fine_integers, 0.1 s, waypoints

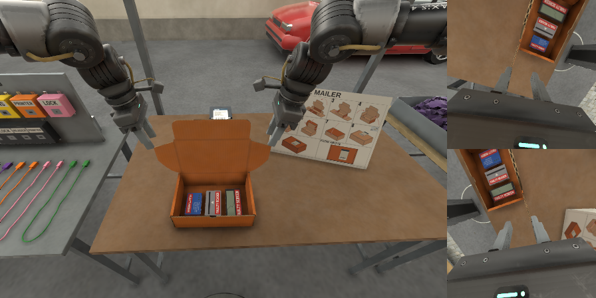R 520 -186 269, 3 19 -98, 98 -17 0, 40. L 543 167 266, 0 -20 -98, -100 -6 1, 40. Base. Camera 131 -7 614, 71 -7 -70, -9 -100 0
52039,-18565,26855,-23020,-19298,-2237,4049,54313,16673,26641,21762,-20539,2067,4043,0,0,0

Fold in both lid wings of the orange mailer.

53771,-18282,26992,-22026,-20253,-2311,4049,56494,15820,26959,20430,-21732,2102,3952,-10,0,4
